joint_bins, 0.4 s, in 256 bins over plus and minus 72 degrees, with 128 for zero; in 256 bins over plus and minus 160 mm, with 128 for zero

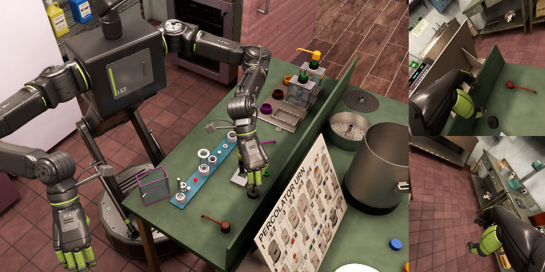R joints 108 67 -97 98 -112 75 -126, 541 -397 265, 1 0 -100, 93 -37 1, 50, tips 15 14 124, 21 79 125, 4 80 125, -12 80 122, -27 82 109. L joints 84 32 -80 91 60 -69 44, 585 87 185, 0 0 -100, -95 31 0, 48, tips 15 -16 124, 24 -78 125, 7 -79 125, -10 -40 66, -21 -40 59. Torso joints 395. Base. Camera 1016 -423 1066, -54 43 -73, 63 78 -1

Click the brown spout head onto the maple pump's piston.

128 128 128 128 128 128 128 134 128 128 128 128 128 128 128 128 128 128 128 128 128 128 128 123 108 123 108 127 141 116 127 128 128 128 128 128 128 128 128 128 128 128 128 128 128 128 127 128 128 128
